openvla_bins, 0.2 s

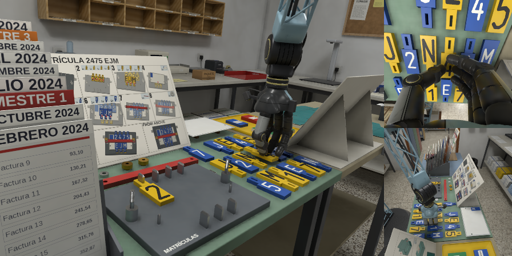R 220 56 893, -8 95 29, 71 -14 69, 12, tips 0 -16 176, 30 5 172, 0 19 180, -30 19 179. Base. Camera 335, 9 -95 -29

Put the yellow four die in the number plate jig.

107 118 111 128 128 128 0 128 128 129 128 128 129 128 128 128 128 128 128 128 128 128
